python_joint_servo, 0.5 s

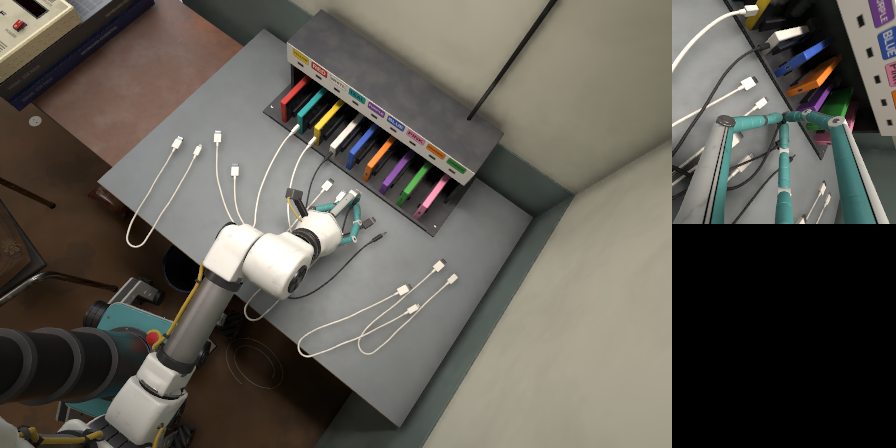R joints -14 6 14 118 2 -55 70, 502 -459 43, 73 -25 -63, 2 -92 39, 6, tips 0 -9 198, 8 4 198, -8 5 198. Torso joints 465. Base. Camera 180 -464 841, 32 3 -95, 33 -94 8
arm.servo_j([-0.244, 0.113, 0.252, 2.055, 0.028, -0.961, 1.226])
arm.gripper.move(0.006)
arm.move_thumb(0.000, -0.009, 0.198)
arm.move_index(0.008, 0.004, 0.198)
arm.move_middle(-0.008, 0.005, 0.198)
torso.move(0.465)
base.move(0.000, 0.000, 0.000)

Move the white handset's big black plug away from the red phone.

arm.servo_j([-0.229, 0.101, 0.251, 1.977, 0.021, -0.895, 1.215])
arm.gripper.move(0.005)
arm.move_thumb(0.000, -0.010, 0.198)
arm.move_index(0.009, 0.004, 0.199)
arm.move_middle(-0.009, 0.005, 0.198)
